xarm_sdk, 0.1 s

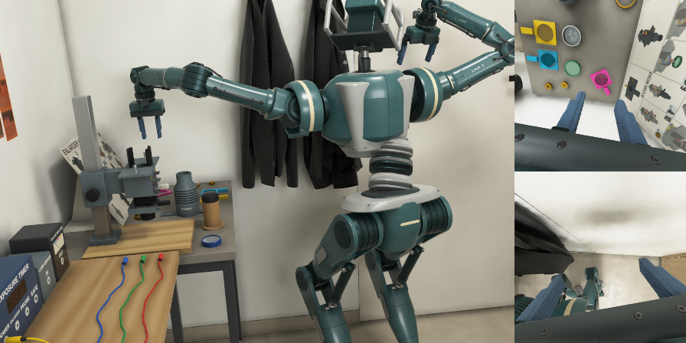R 190 -299 422, 42 1 -91, 1 -100 -1, 110. L 407 628 239, 11 -4 -99, 37 93 0, 44. Base. Camera -1339 819 562, 91 -30 -27, -33 -94 -7
right.set_servo_cartesian([189.8, -299.5, 422.3, -179.5, -25.0, 0.3])
right.set_gripper_position(850)
left.set_servo_cartesian([406.7, 627.8, 239.0, -180.0, 7.0, 158.5])
left.set_gripper_position(339)
base.move(0.0, 0.0, 0.0)

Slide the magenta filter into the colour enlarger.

right.set_servo_cartesian([189.9, -299.5, 422.5, -179.5, -25.0, 0.3])
left.set_servo_cartesian([388.3, 605.2, 215.2, -179.4, 7.9, 160.4])
base.move(-0.1, 0.0, 0.0)
